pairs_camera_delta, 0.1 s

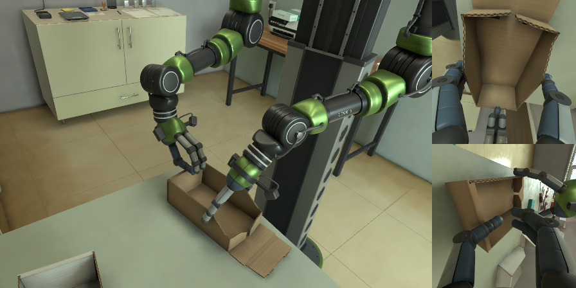R -56 63 779, 52 85 -7, 53 -38 -76, 14, tips 0 -10 142, 12 20 147, -12 20 146. L 25 135 734, -32 65 69, -63 39 -67, 126, tips 0 74 146, 12 -71 148, -12 -72 147. Base. Camera 592, 9 -83 -56

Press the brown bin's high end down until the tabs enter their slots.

R: position x=+2 y=+8 z=+5 rotation rx=-0.5 ry=+0.4 rz=-1.1 grip=+28 thumb thumb_x=+0 thumb_y=-29 thumb_z=+7 index index_x=+0 index_y=+0 index_z=+0 middle middle_x=+0 middle_y=+0 middle_z=+0 | L: position x=-1 y=+1 z=+0 rotation rx=+0.1 ry=+0.2 rz=-0.1 grip=-1 thumb thumb_x=+0 thumb_y=-2 thumb_z=+1 index index_x=+0 index_y=+1 index_z=+0 middle middle_x=+0 middle_y=+0 middle_z=+0 | base forward=+0 left=+0 turn_left=+0.0
